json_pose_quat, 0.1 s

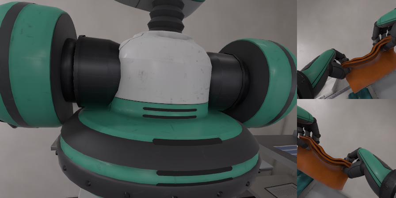R 605 -70 1352, 71 21 -67, 67 8 74, 6, tips 18 37 124, 24 58 126, 5 59 126, -13 52 122, -28 53 109. L 599 76 1354, 73 -20 -65, -65 7 -75, 5, tips 18 -39 123, 24 -59 126, 4 -60 126, -13 -53 122, -27 -54 109. Base. Camera -297 91 1354, 96 -23 -19, -22 -97 9
{"right": {"position": [0.605, -0.070, 1.352], "rotation": [0.225, 0.586, 0.699, 0.341], "gripper": 0.006, "thumb": [0.018, 0.037, 0.124], "index": [0.024, 0.058, 0.126], "middle": [0.005, 0.059, 0.126], "ring": [-0.013, 0.052, 0.122], "little": [-0.028, 0.053, 0.109]}, "left": {"position": [0.599, 0.076, 1.354], "rotation": [0.235, -0.588, 0.693, -0.344], "gripper": 0.005, "thumb": [0.018, -0.039, 0.123], "index": [0.024, -0.059, 0.126], "middle": [0.004, -0.060, 0.126], "ring": [-0.013, -0.053, 0.122], "little": [-0.027, -0.054, 0.109]}, "base": [0.000, 0.000, 0.000]}

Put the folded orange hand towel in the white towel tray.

{"right": {"position": [0.605, -0.070, 1.353], "rotation": [0.225, 0.586, 0.700, 0.341], "gripper": 0.000, "thumb": [0.019, 0.069, 0.108], "index": [0.020, 0.039, 0.117], "middle": [0.005, 0.048, 0.120], "ring": [-0.012, 0.052, 0.122], "little": [-0.028, 0.054, 0.109]}, "left": {"position": [0.599, 0.077, 1.354], "gripper": 0.000, "thumb": [0.019, -0.068, 0.109], "index": [0.020, -0.039, 0.117], "middle": [0.005, -0.050, 0.121], "ring": [-0.013, -0.052, 0.121]}, "base": [0.034, 0.051, 0.001]}
